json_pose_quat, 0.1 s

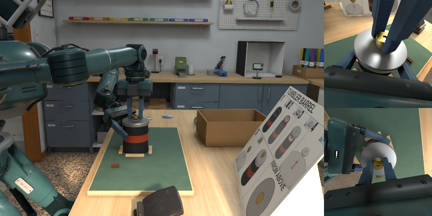R 482 -57 143, 0 1 -100, 98 -17 0, 25. L 482 -59 85, 64 -63 -43, -71 -71 -2, 88. Base. Camera 548 -1036 408, 2 97 -24, 100 -2 1
{"right": {"position": [0.482, -0.057, 0.143], "rotation": [0.002, -0.766, -0.643, -0.003], "gripper": 0.025}, "left": {"position": [0.482, -0.059, 0.085], "rotation": [0.197, 0.780, -0.329, 0.495], "gripper": 0.088}, "base": [0.000, 0.000, 0.000]}

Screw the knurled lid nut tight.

{"right": {"position": [0.482, -0.058, 0.143], "rotation": [0.004, -0.769, -0.639, 0.001], "gripper": 0.049}, "left": {"position": [0.483, -0.059, 0.085], "rotation": [0.193, 0.782, -0.323, 0.497], "gripper": 0.110}}
